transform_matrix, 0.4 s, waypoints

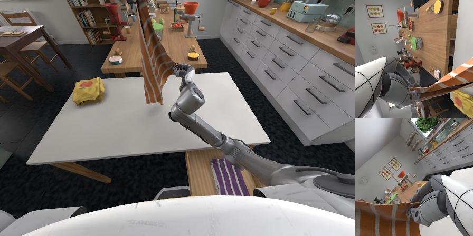R 651 -39 1109, 77 62 -13, 62 -78 1, 0, tips 19 49 132, 25 59 136, 6 57 135, -11 53 132. L 672 64 1344, 17 82 -55, -97 25 7, 0, tips 18 -47 133, 26 -59 135, 6 -55 134, -11 -52 132. Base. Camera 130 -7 1413, 60 -5 -80, -9 -100 0
right matrix: 0.100 0.625 0.774 0.651 0.091 -0.781 0.618 -0.039 0.991 0.009 -0.135 1.109; gripper: 0.000; thumb: 0.019 0.049 0.132; index: 0.025 0.059 0.136; middle: 0.006 0.057 0.135; ring: -0.011 0.053 0.132
left matrix: -0.195 -0.966 0.168 0.672 -0.518 0.247 0.819 0.064 -0.833 0.072 -0.549 1.344; gripper: 0.000; thumb: 0.018 -0.047 0.133; index: 0.026 -0.059 0.135; middle: 0.006 -0.055 0.134; ring: -0.011 -0.052 0.132
base: 0.000 0.000 0.000

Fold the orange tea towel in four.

right matrix: 0.179 0.749 0.638 0.637 0.221 -0.662 0.716 -0.074 0.959 0.013 -0.284 1.132; thumb: 0.019 0.065 0.124; index: 0.022 0.046 0.130; middle: 0.006 0.051 0.132
left matrix: -0.273 -0.940 0.206 0.681 -0.627 0.336 0.703 0.067 -0.730 0.063 -0.681 1.336; thumb: 0.019 -0.064 0.125; index: 0.023 -0.047 0.130; middle: 0.006 -0.051 0.132
